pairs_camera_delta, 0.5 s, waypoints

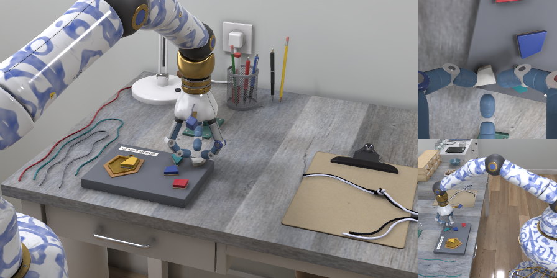R -26 33 1466, -1 89 45, -82 -26 51, 26, tips 0 -22 133, 18 10 133, -18 11 133. Base. Camera 1483, 1 -89 -45

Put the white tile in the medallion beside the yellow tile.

position x=+4 y=+1 z=+0 rotation rx=+0.0 ry=-1.8 rz=-0.9 grip=+1 thumb thumb_x=+0 thumb_y=+0 thumb_z=+0 index index_x=+1 index_y=+0 index_z=+0 middle middle_x=-1 middle_y=+0 middle_z=+0 | base forward=+0 left=+0 turn_left=+0.0
